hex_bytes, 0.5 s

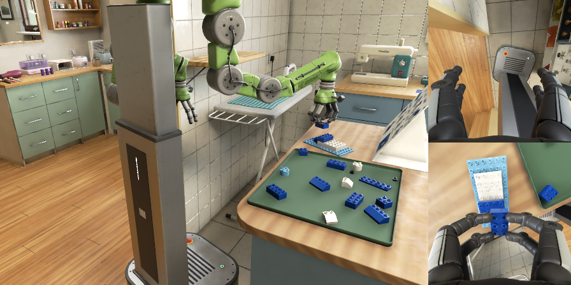R 455 445 1298, -1 100 -1, -87 -1 -49, 19, tips 19 -18 130, 18 17 131, -18 17 131, -18 -18 131. L -163 471 1478, 0 100 0, 80 0 -59, 126, tips 18 74 147, 18 -74 147, -18 -74 147, -18 74 147. Base. Camera 549, 0 38 93, 100 1 0

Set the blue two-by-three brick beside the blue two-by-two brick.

69D7549797F67FF72BF6F8008008008008008008008008008008008008017FD800800800800000800800800800800800800800800800800800800800800
